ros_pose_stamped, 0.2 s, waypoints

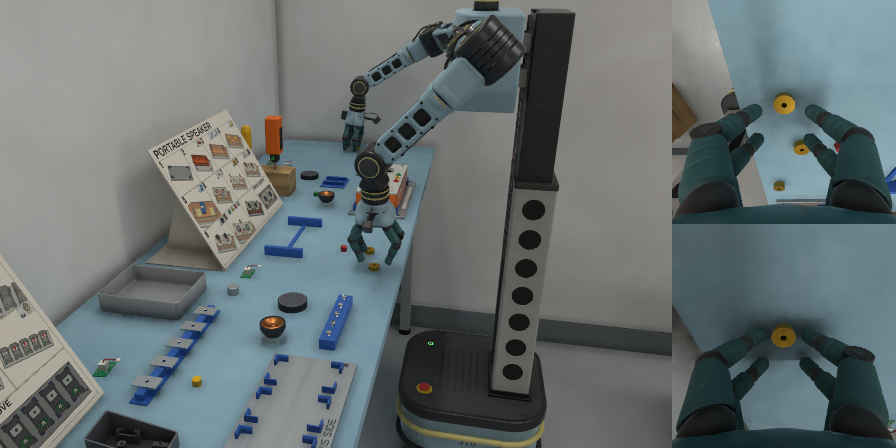R 487 -489 17, 14 -1 -99, 4 100 0, 36, tips 19 -27 131, 19 26 130, -19 26 131, -19 -25 131. L 245 435 34, -1 -14 -99, 100 -4 0, 44, tips 19 30 131, 19 -31 131, -19 -31 132, -19 31 131. Base. Camera 64 1607 597, 21 -90 -39, -97 -22 -1
right_pose: {position: {x: 0.4874, y: -0.4891, z: 0.0173}, orientation: {x: 0.022, y: 0.997, z: -0.003, w: 0.069}}
right_gripper: {position: 0.0358}
right_thumb: {thumb_x: 0.0188, thumb_y: -0.0265, thumb_z: 0.1307}
right_index: {index_x: 0.0186, index_y: 0.0255, index_z: 0.1305}
right_middle: {middle_x: -0.0186, middle_y: 0.0258, middle_z: 0.1308}
right_ring: {ring_x: -0.0186, ring_y: -0.0255, ring_z: 0.1308}
left_pose: {position: {x: 0.2451, y: 0.4351, z: 0.0342}, orientation: {x: 0.719, y: 0.691, z: -0.052, w: 0.048}}
left_gripper: {position: 0.0440}
left_thumb: {thumb_x: 0.0187, thumb_y: 0.0295, thumb_z: 0.1314}
left_index: {index_x: 0.0186, index_y: -0.0306, index_z: 0.1313}
left_middle: {middle_x: -0.0186, middle_y: -0.0313, middle_z: 0.1316}
left_ring: {ring_x: -0.0186, ring_y: 0.0309, ring_z: 0.1313}
base: {forward: 0.0000, left: 0.0000, turn_left: 0.000}

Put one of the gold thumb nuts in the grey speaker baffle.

right_pose: {position: {x: 0.4877, y: -0.4892, z: 0.0157}, orientation: {x: 0.022, y: 0.997, z: -0.003, w: 0.071}}
right_gripper: {position: 0.0362}
right_thumb: {thumb_x: 0.0188, thumb_y: -0.0259, thumb_z: 0.1310}
right_index: {index_x: 0.0186, index_y: 0.0262, index_z: 0.1308}
right_middle: {middle_x: -0.0186, middle_y: 0.0261, middle_z: 0.1309}
right_ring: {ring_x: -0.0186, ring_y: -0.0258, ring_z: 0.1309}
left_pose: {position: {x: 0.2450, y: 0.4349, z: 0.0156}, orientation: {x: 0.719, y: 0.691, z: -0.050, w: 0.046}}
left_gripper: {position: 0.0374}
left_thumb: {thumb_x: 0.0187, thumb_y: 0.0269, thumb_z: 0.1314}
left_index: {index_x: 0.0186, index_y: -0.0260, index_z: 0.1308}
left_middle: {middle_x: -0.0186, middle_y: -0.0268, middle_z: 0.1315}
left_ring: {ring_x: -0.0186, ring_y: 0.0268, ring_z: 0.1308}
base: {forward: 0.0001, left: 0.0000, turn_left: 0.000}
